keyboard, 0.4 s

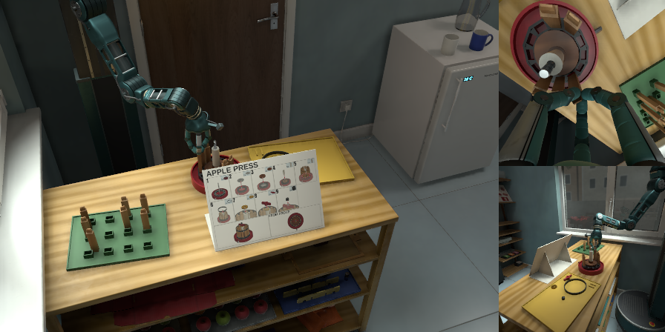R -203 1180 1456, -3 99 -16, -78 -13 -62, 4, tips 0 -12 152, 7 4 151, -10 6 152. Base. Camera 1344, 0 65 76, 100 1 0

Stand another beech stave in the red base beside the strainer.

> d1 f8 x3
